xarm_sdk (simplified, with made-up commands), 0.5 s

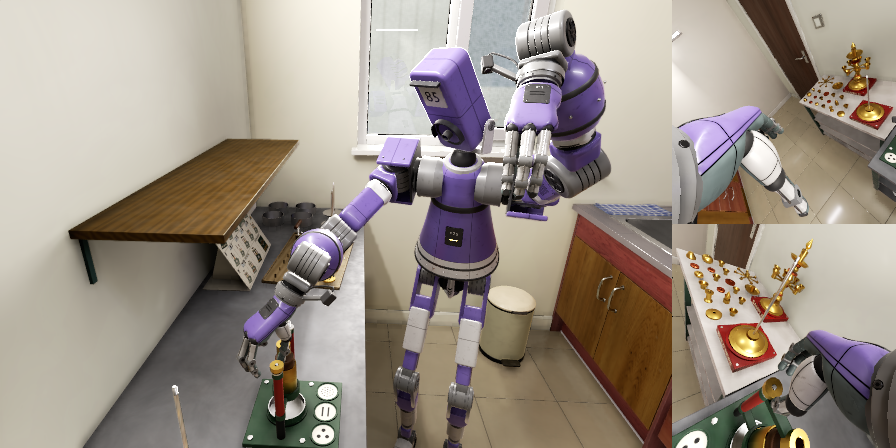R 696 -269 214, 0 0 -100, 82 -57 1, 41, tips 13 19 124, 24 75 125, 6 75 126, -10 41 66. L 585 121 620, 0 0 -100, -100 0 0, 96, tips 15 12 123, 21 -106 124, 4 -106 125, -13 -107 122. Base. Camera 1231 105 783, -85 -36 -38, -39 92 0
right.set_servo_cartesian([696.2, -269.4, 214.4, 179.7, 0.1, 55.0])
right.set_gripper_position(366)
right.move_thumb(12.5, 18.6, 123.8)
right.move_index(23.9, 74.6, 125.2)
right.move_middle(5.8, 75.2, 125.6)
right.move_ring(-9.7, 40.6, 66.2)
left.set_servo_cartesian([585.4, 121.4, 620.5, 180.0, -0.1, -90.0])
left.set_gripper_position(850)
left.move_thumb(15.1, 12.0, 123.1)
left.move_index(21.1, -105.7, 124.2)
left.move_middle(4.0, -106.2, 125.3)
left.move_ring(-12.5, -106.9, 121.5)
base.move(0.0, 0.0, 0.0)

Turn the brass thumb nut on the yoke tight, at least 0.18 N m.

right.set_servo_cartesian([701.1, -261.0, 214.3, 179.7, 0.1, 55.0])
right.set_gripper_position(359)
right.move_thumb(17.0, 19.6, 124.6)
right.move_index(24.0, 74.8, 125.2)
right.move_middle(5.8, 76.0, 125.5)
right.move_ring(-9.8, 40.7, 65.4)
left.set_servo_cartesian([585.8, 121.7, 620.0, 180.0, -0.1, -90.0])
base.move(0.1, 0.0, 0.0)
